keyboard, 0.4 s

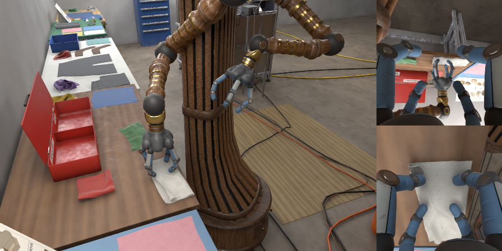R -140 729 914, 0 100 0, 91 0 -43, 77, tips 0 -50 178, 49 0 179, 0 47 179, -51 -1 178. L 152 549 1120, -49 82 -30, 87 40 -29, 100, tips 0 60 179, 60 0 179, 0 -60 179, -60 0 179. Base. Camera 1599, -2 51 86, 100 3 0

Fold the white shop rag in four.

R> a3 s2 z24 thumb 0 -11 -1 index 6 -1 0 middle 0 5 0 ring -10 1 0
